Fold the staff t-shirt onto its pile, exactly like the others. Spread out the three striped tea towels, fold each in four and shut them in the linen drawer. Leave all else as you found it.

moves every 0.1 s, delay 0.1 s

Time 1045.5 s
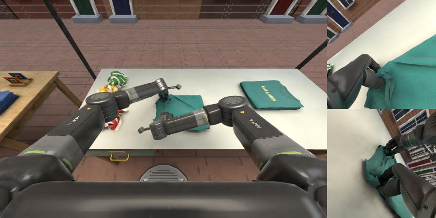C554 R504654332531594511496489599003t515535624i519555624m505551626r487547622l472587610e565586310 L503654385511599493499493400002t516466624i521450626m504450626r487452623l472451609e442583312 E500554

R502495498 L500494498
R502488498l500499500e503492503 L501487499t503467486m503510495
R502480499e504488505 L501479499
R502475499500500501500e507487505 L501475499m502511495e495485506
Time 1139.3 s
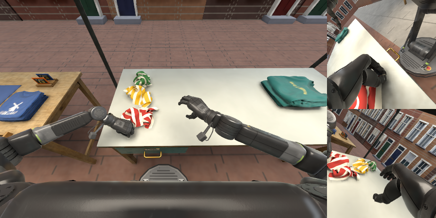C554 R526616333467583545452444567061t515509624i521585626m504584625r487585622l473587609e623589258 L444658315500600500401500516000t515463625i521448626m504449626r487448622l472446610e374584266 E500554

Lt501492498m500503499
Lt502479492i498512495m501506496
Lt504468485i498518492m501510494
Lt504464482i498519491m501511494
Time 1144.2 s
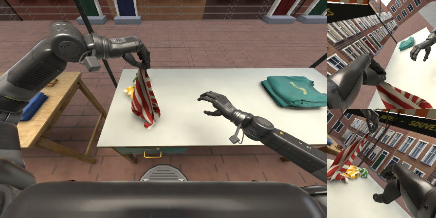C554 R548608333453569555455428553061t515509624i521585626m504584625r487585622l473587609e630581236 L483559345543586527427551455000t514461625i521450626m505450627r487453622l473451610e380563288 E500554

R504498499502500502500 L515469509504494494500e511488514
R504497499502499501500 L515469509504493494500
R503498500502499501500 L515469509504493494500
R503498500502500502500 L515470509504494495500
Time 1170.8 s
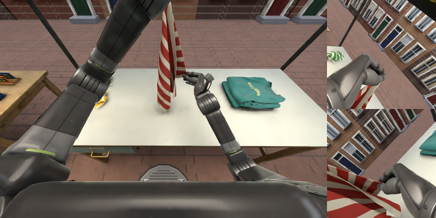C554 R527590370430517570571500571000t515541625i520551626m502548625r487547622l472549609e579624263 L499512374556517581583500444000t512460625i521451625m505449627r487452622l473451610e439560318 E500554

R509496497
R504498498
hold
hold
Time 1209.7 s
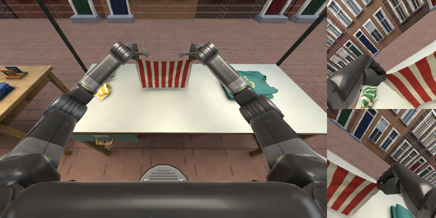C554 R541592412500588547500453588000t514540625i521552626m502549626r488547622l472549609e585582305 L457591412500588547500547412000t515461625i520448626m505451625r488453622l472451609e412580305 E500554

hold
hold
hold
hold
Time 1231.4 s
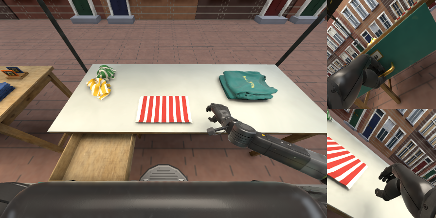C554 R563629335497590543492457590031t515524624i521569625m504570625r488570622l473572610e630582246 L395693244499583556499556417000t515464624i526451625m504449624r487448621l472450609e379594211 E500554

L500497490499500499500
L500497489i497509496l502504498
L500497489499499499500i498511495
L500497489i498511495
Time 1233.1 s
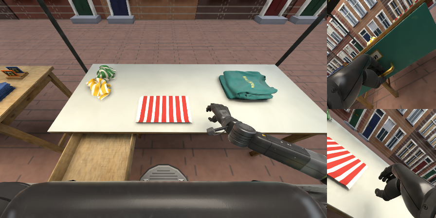C554 R563629335497590543492457590031t515524624i521569625m504570625r488570622l473572610e630582246 L396693231500585553499553415000t514464624i522449625m504449624r487448621l472450609e381594207 E500554

L500497494
L500497494499499499500t503472487i499513494
L500497492498499499500
L500497491i500514494
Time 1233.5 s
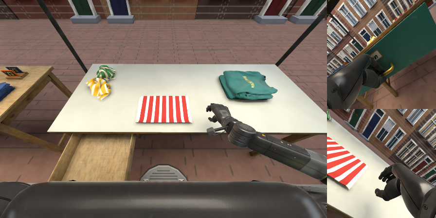C554 R563629334497590542492457590031t515524624i521569625m504570625r488570622l473572610e630581246 L395693230500585552499552415000t514463624i519448625m504448624r486447622l472449609e381594206 E500554

L500497489498499499500
L500497488497499499500t504472487i500517493m500506497r502505498l501502499
L500497486
hold
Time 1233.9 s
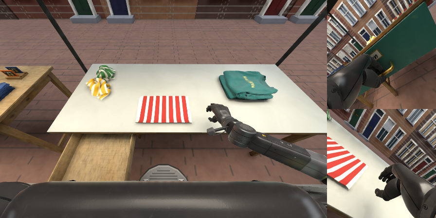C554 R563629334497591542492457590031t515524624i521569625m504570625r488570622l473572610e630581245 L395693229500586551499551414000t516461623i526446626m504447625r487445622l474447610e381594206 E500554

hold
hold
Lt501486495i494510496m500504498r500503499l499502499
Lt499500500i499500500m500501500r500501500l500501500
Lt500501500i501500500m500499500r500499500l500499500
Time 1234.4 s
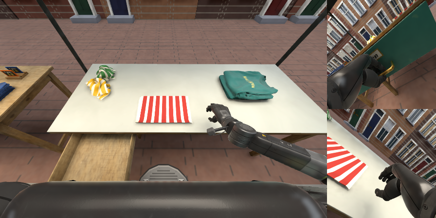C554 R563629334497591542492458590031t515524624i521569625m504570625r488570622l473572610e630581245 L395693228500586551499551414001t516461623i526445627m504445626r487444623l474446610e381594205 E500554

Lt500502500i501501499m500500499r501500499l500499500
Lt500503500i500503499m500501498r501502498l501500499
Lt500504500i499502498m501501498r501502498l500497500
Lt500509501i496495498m501495499r500495499l500490500
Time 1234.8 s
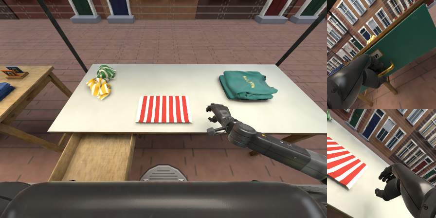C554 R563629334497590543492457590031t515524624i521569625m504570625r488570622l473572610e630581246 L395693227500586551500551414012t516464624i530437628m504437628r487437624l474444610e381593206 E500554

Lt499513501i494492497m501492498r501493497l499487500
Lt499510500i492491496m500491497r501492497
Lt499505500i494495496m500496496r501494497l499494499
Li495499498m500499497r500499499l499495499
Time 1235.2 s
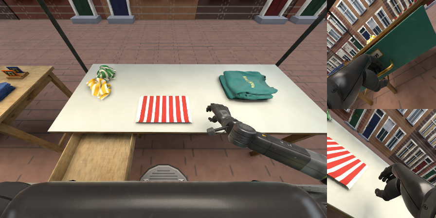C554 R563629335496590543492457590031t515524624i521569625m504570625r488570622l473572610e630582247 L395693226500587550500550413033t515476624i522427623m504428625r488428621l473432609e380593206 E500554

Li499503501m500502500r499502500
Li501503502m500503501r499503501
hold
hold
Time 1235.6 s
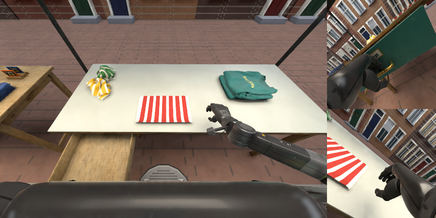C554 R563629335496590542492457590031t515524624i521569625m504570625r488570622l473572610e630582246 L395693226500587550500550413031t515476624i521430625m504430625r487430621l473428609e380593206 E500554

Li500501501m500501501
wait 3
L500488501t500503500i500498499m499498499r500497500l500497500
L500475500t500508500i500491499m499491499r500492500l500493500
L498462499497503500500t500509500i500490500m500490500r500491500l500493500
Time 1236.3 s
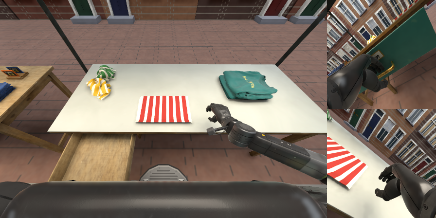C554 R563629335496590543492457590031t515524624i521569625m504570625r488570622l473572610e630582247 L395690226500587550500550413034t515478624i521429625m504429625r487428622l473426609e379592206 E500554

L496454499494506500500i500493500l500494500
L492450498493507501500i500498500l500496500
L490451497493507501500
L488453498494508500500
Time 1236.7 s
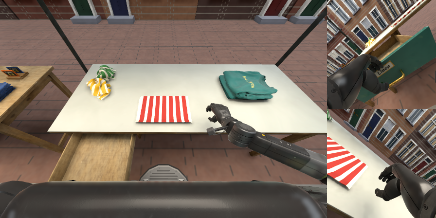C554 R563629335497590543492457590031t515524624i521569625m504570625r488570622l473572610e630582246 L393671225502591542493542410050t515485624i521420625m504420626r487421622l473418609e368575214 E500554

L488455501494509500500
L486456506494509500500
L483457512494510501500
L480459519494510501500
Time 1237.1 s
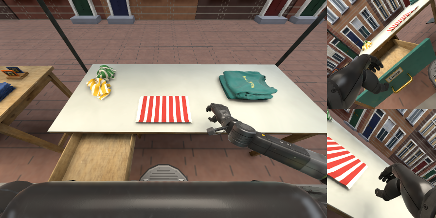C554 R563629335497590543492457590031t515524624i521569625m504570625r488570622l473572610e630582246 L387651226507595532479533408050t515485624i521421625m504420626r487421622l473418609e361554234 E500554

L480461525495510501500e503460545
L483469523496508501500e505465533
L487477518498506501500e505473521
L493488508e503486511
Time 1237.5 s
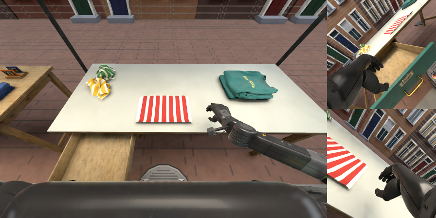C554 R563629334497590543492457590031t515524624i521569625m504570625r488570622l473572610e630581246 L379637234509596525468526409050t515485624i521421625m504420626r487421622l473418609e363540249 E500554

L498496503499501500500e501495501
Le500499500
hold
hold
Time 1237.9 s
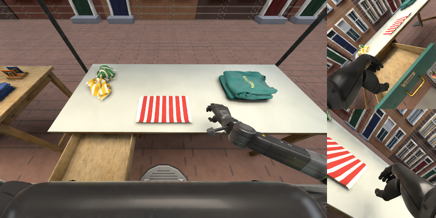C554 R563629334497590543492457590031t515524624i521569625m504570625r488570622l473572610e630582246 L379637235509597524467526409050t515485624i521421625m504420626r487421622l473418609e363539250 E500554

hold
hold
L500499501
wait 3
L501499502
L500499504501499501500
L499500506502498502500
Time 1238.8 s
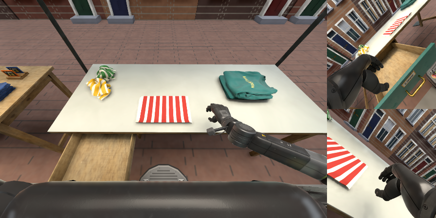C554 R563629334497590543492457590031t515524624i521569625m504570625r488570622l473572610e630582246 L379637235509597524467526409050t515485624i521421625m504420626r487421622l473418609e363539250 E500554

L497502510504497503500
L496503514505496504500
L494504518506494505500
L492504521508492506500
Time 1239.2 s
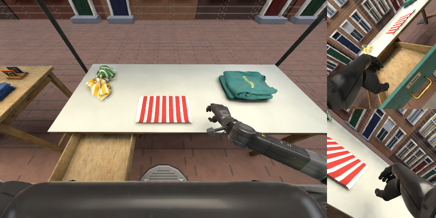C554 R563629334497590543492457590031t515524624i521569625m504570625r488570622l473572610e630582246 L377638240503595530470530409050t515485624i521421625m504420626r487421622l473418609e363539249 E500554

L490504524509491507500
L488504526510489508500
L486504528510487510500
L484503529510486511500
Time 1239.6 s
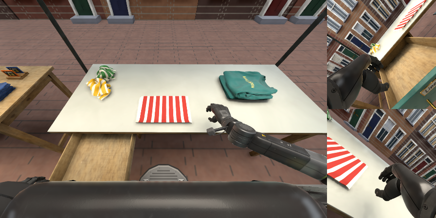C554 R563629334497590543492457590031t515524624i521569625m504570625r488570622l473572610e630582246 L371640250488590542480539410050t515485624i521421625m504420626r487421622l473418609e362541246 E500554

L483502529510484511500
L481500528510483512500
L480500525508481513500
L478499522506480514500
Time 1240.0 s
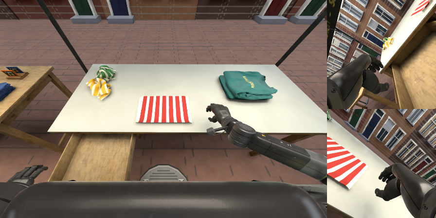C554 R563629334497590543492457590031t515524624i521569625m504570625r488570622l473572610e630582246 L362641262463579548493549413050t515485624i521421625m504420626r487421622l473418609e362544242 E500554

L478499518503480515500
L477499513499479517500
L478500508494478517500
L481500502489478516500
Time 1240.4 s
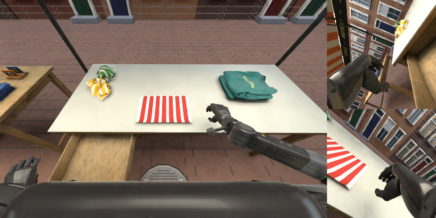C554 R563629334497590543492457590031t515524624i521569625m504570625r488570622l473572610e630582246 L351640268434567534508551415050t515485624i521421625m504420626r487421622l473418609e361548240 E500554

L485501498485478515500
L490502494481479512500
L496503490478479509500
L502503488475480505500
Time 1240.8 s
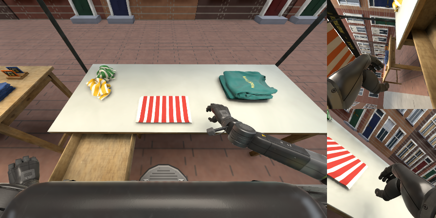C554 R563629334497590543492457590031t515524624i521569625m504570625r488570622l473572610e630582246 L345641265418557501524537410050t515485624i521421625m504420626r487421622l473418609e361550239 E500554

L509504487473481501500
L516504487471483497500
L523503487470486493500
L529501487468488488500
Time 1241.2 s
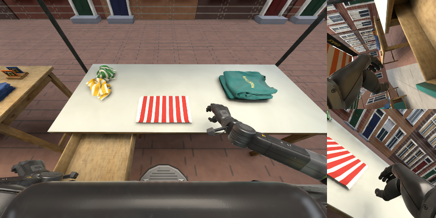C554 R563629334497590543492457590031t515524624i521569625m504570625r488570622l473572610e630582246 L348642258422547459548504412050t515485624i521421625m504420626r487421622l473418609e361552239 E500554

L535500489468491484500
L540497491468494481500
L544495494469498477500
L546496502471502473500
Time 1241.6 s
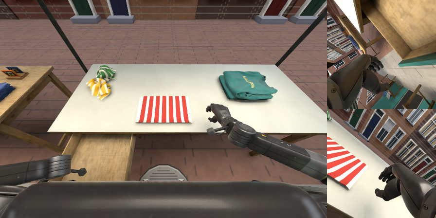C554 R563629334497590543492457590031t515524624i521569625m504570625r488570622l473572610e630582246 L365642251439535428552449431050t515485624i521421625m504420626r487421622l473418609e361555239 E500554

L548500515475507469500e502518505
L547507534483512466500e504524511
L545514555492515466500e505531515
L543517573500518466500e509536521
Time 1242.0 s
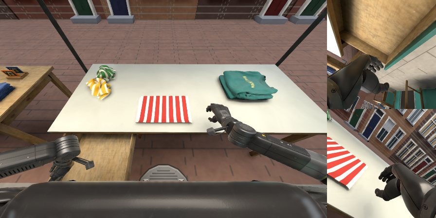C554 R563629334497590543492457590031t515524624i521569625m504570625r488570622l473572610e630581246 L382642257445535424519417448050t515485624i521421625m504420626r487421622l473418609e362561241 E500554

L543514584507520468500
L543507588512522471500
L544499588515522473500
L544490587517523475500
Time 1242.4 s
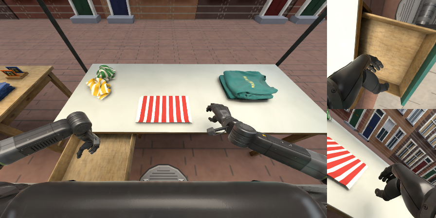C554 R563629334497590542492457590031t515524624i521569625m504570625r488570622l473572610e630581246 L403649295449568447460427445050t515485624i521421625m504420626r487421622l473418609e368580254 E500554

L544482583518523478500
L544476578519522480500
L544472572518521481500
L544471563516519482500e521508533
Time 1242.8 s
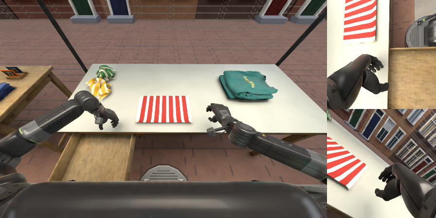C554 R563629334497590542492457590031t515524624i521569625m504570625r488570622l473572610e630581246 L422642330463591481424459450050t515485624i521421625m504420626r487421622l473418609e377588268 E500554

L546472554513518482500e522505534
L545477542508516483500e523503532
L543482530504513485500e522501529
L539486520501511487500e520499525
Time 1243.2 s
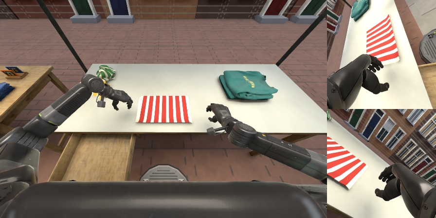C554 R563629334496591542492457590031t515524624i521569625m504570625r488570622l473572610e630581245 L439632350483598501408484465050t515485624i521421625m504420626r487421622l473418609e384589279 E500554

L533488514500510489500e517498521
L529490510499508490500e515497518
L525490508499506492500e513497515
L520491506499505493500e511497512
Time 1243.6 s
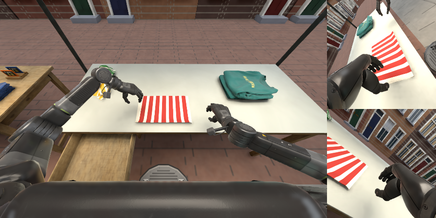C554 R563629334496591542492457590031t515524624i521569625m504570625r488570622l473572610e630581245 L455627357500600503402500479050t515485624i521421625m504420626r487421622l473418609e392588288 E500554

L515492505500504495500e509497510
L511495503500503496500e507498507
L507496502500502498500e504499504
L502498500500501499500e502499503
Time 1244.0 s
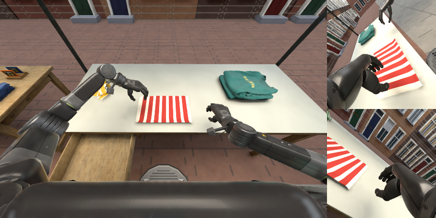C554 R563629334496591542492457590031t515524624i521569625m504570625r488570622l473572610e630581245 L463624359508600501401508486050t515485624i521421625m504420626r487421622l473418609e396587293 E500554

hold
hold
hold
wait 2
L499499498
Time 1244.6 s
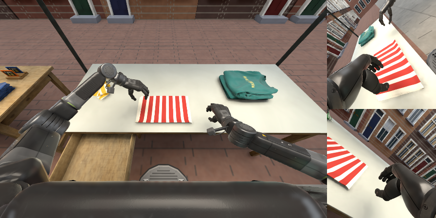C554 R563629334496591542492457590031t515524624i521569625m504570625r488570622l473572610e630581245 L463624359508600501401508486050t515485624i521421625m504420626r487421622l473418609e396587293 E500554

hold
hold
hold
B502499500
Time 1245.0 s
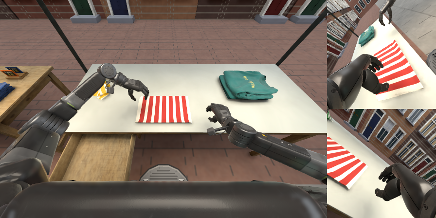C554 R563629334496591542492457590031t515524624i521569625m504570625r488570622l473572610e630581245 L463624359508600501401509486050t515485624i521421625m504420626r487421622l473418609e396587293 E500554

B511494499
B524487498
B533483497
B533483497
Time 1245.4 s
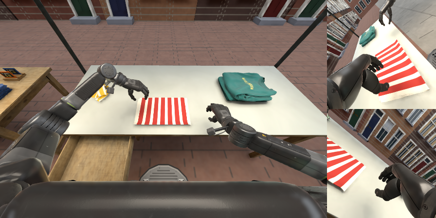C554 R563629335497590543492457590031t515524624i521569625m504570625r488570622l473572610e631582247 L463624360509600502401509486050t515485624i521421625m504420626r487421622l473418609e397587295 E500554

B525487498
R498497496500500500500
R496495492
hold
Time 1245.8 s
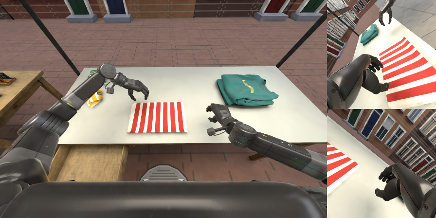C555 R562630332496591541492458591031t515524624i521569625m504570625r488570622l473572610e628581242 L462624357508600501401508486050t515485624i521421625m504420626r487421622l473418609e394587289 E500554

R498498497
hold
hold
hold
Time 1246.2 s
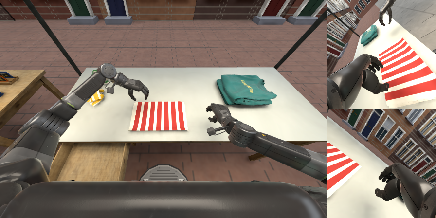C554 R563629334496591542492458590031t515524624i521569625m504570625r488570622l473572610e630581245 L463624359508600501401509486050t515485624i521421625m504420626r487421622l473418609e396587293 E500554

hold
hold
hold
R498499499500499500500i500501500l500501500 L500499499t500499500m500501500r500501500l500502500
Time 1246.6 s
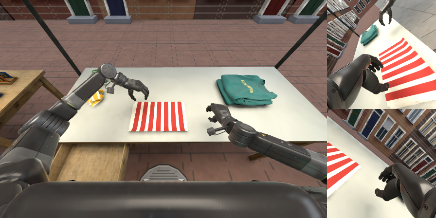C554 R563629334496591542492458590031t515524624i521569625m504570625r488570622l473572610e630581246 L463624359508600501401509486050t515485624i521421625m504420626r487421622l473418609e396587293 E500554

R492499499499496499500t500494500i500506500m500506500r500506500l500506500 L502500502t500497500i500501500r500503500l500503500
R485499499498492499500t500493500i500507500m500507500r500507499l500507500 L505501503501501501500t501490499i500505500m500503499
R477499498497488498500 L508502505502502501500t500498500i500501500m500501500
R472500497496486497500r500502500 L510503505503502501500t500492499i500505500m500504500
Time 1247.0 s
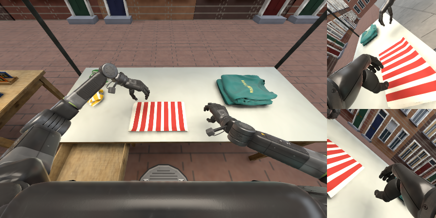C554 R559629334494591540485460590042t515519624i521575625m504575625r488576622l473578610e629582246 L464624360508600502401508487042t515480624i521423625m504422625r487423622l473421609e397587294 E500554

R470500497496484497500 L511504506503502502500t499504500i500501500m500501500
R470501497496484498500 L510504506503502502500i500500501
R470502497496484498500 L510504506502502501500t500505501i500498500
R471502497496484498500 L510505505502502501500i500499500
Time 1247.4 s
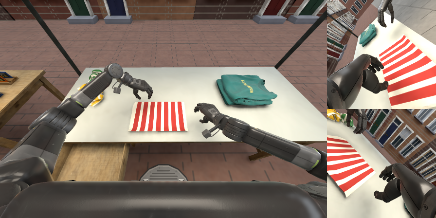C554 R546630332490594533463466587044t515517624i521576625m504577625r488577622l473579610e627585252 L469626363506600506401506490043t515482624i521424626m504424625r487423622l473421609e401588296 E500554

R471502497496484497500 L510506505503502502500
R471502497496484497500 L510506505503502502500
R471503497496484497500 L510507506503502501500
R472503497496484498500 L510507506503502501500
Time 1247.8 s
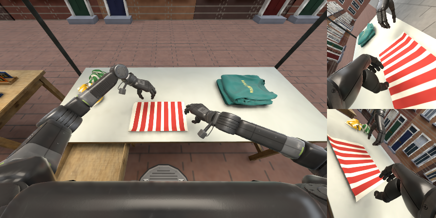C554 R533632331487596523440474576044t515517624i521576625m504577625r488577622l473579610e623588263 L474630366503600509400504494044t515483625i521424625m504423625r487423622l473421609e406589299 E500554

R472504497496484498500 L509507505503502501500
R472504498496484498500 L509507505502502502500
R472504498496484497500e486497529 L509507505502502502500
R473504498496484497500e485496529 L510507505503502501500
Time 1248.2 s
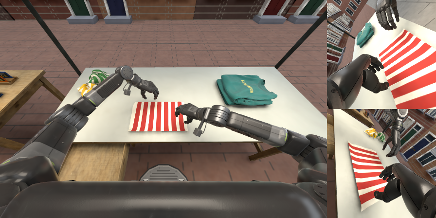C554 R521634330487598515423480561044t515517624i521576625m504577625r488577622l473579610e617588274 L478633369501599512400502497044t515483625i521424625m504423625r487423622l473421609e411589301 E500554

R473504497496484497500 L510508505503502501500
R473505497496484498500 L510509505503502501500
R471506497497484497500 L510508506502501501500
R470507497499484496500 L511508506
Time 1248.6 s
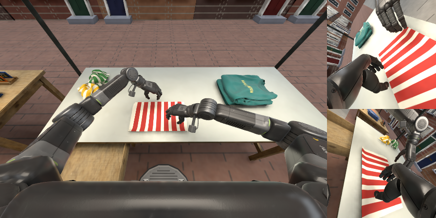C554 R510637329488599506411487543044t515517624i521576625m504577625r488577622l473579610e609588285 L482637371500599516400500499044t515483625i521424625m504423625r487423622l473421609e416590303 E500554

R468508497501484495500 L511509507
R468509497501484495500 L511510507
R469511497501484495500 L511511506
R472513497501485495500 L510512506
